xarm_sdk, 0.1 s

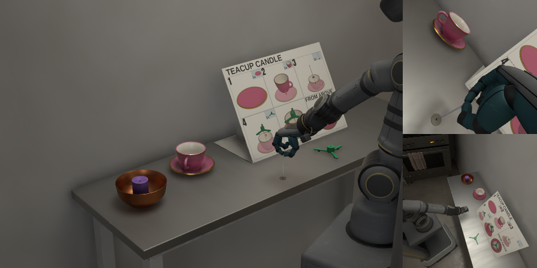R 393 -127 72, 12 -1 -99, 99 -12 12, 0, tips 14 32 91, 16 44 92, 5 37 62. Base. Camera -409 1404 940, 53 -74 -42, -82 -57 -2
arm.set_servo_cartesian([392.9, -126.7, 72.4, 172.9, 0.0, 83.2])
arm.set_gripper_position(0)
arm.move_thumb(14.4, 31.8, 90.8)
arm.move_index(16.1, 44.0, 91.7)
arm.move_middle(5.3, 37.1, 62.1)
base.move(0.0, 0.0, 0.0)

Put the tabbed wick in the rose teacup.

arm.set_servo_cartesian([393.0, -126.8, 72.4, 172.8, 0.0, 83.2])
arm.move_thumb(14.4, 32.7, 89.8)
arm.move_index(16.2, 41.9, 90.8)
arm.move_middle(5.3, 37.1, 59.1)
base.move(0.1, 0.1, 0.0)
